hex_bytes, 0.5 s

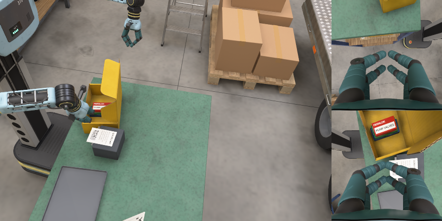R -283 953 712, 8 94 33, 96 1 -27, 0, tips 19 -8 128, 19 4 127, -19 5 127, -19 -6 127. L -128 955 1200, -11 94 -33, -96 -1 27, 3, tips 19 10 130, 19 -9 128, -19 -10 128, -19 9 128. Base. Camera 1135, 4 78 62, 100 -6 0

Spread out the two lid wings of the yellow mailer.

7DD7FB7FA800800800FFF8008BD78480070A7378006F1731800914738825806801800800800FFF7FF6DA75F80098F6F880098C6FC8006746FD8302989C0
